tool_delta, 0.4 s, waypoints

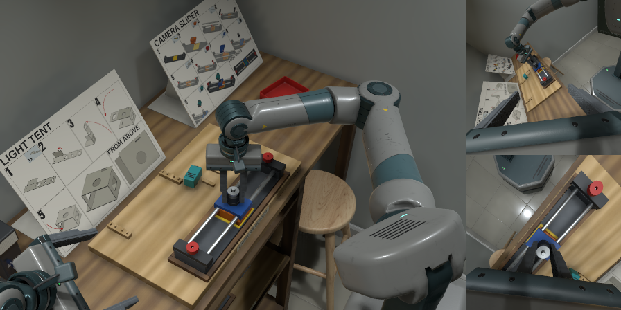R 6 1085 961, 0 100 1, -100 0 1, 32. L -211 830 569, 41 62 67, 55 41 -72, 128. Base. Camera 1983, 0 70 72, 100 0 0

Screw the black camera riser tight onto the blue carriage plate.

R501499501500500623468 L500500500 B500500500
